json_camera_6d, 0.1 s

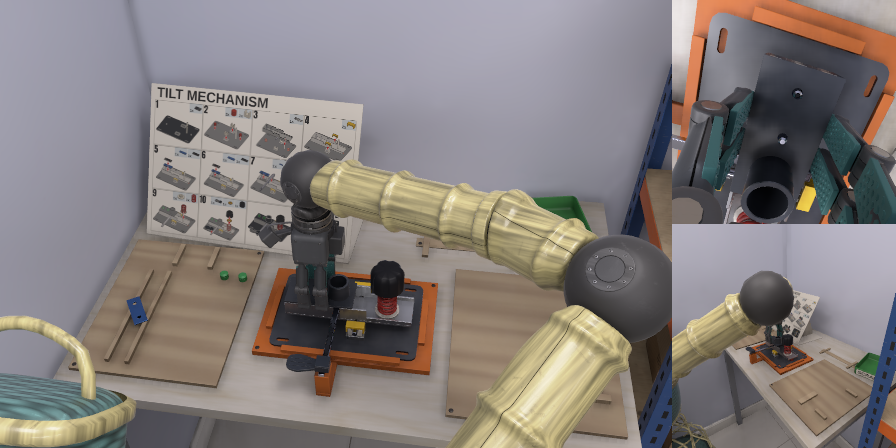R -33 107 1235, 3 75 66, 18 -65 74, 58. Camera 967, -4 -75 -66
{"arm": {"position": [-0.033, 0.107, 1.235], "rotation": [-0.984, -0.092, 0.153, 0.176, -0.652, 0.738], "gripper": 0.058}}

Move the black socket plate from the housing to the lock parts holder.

{"arm": {"position": [-0.034, 0.101, 1.230], "rotation": [-0.984, -0.091, 0.154, 0.176, -0.651, 0.738], "gripper": 0.048}}
